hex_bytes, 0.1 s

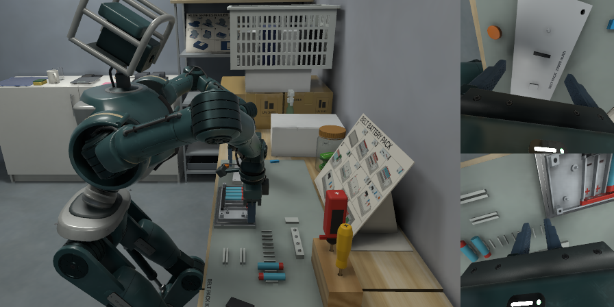R 52 567 921, 0 99 13, 3 -13 99, 26. L 55 596 1341, 0 100 0, 100 0 -8, 110. Base. Camera 643, 0 38 92, 100 1 0

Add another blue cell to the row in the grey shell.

7A66D57E683C7F87FFC43800800800800800800002800800800
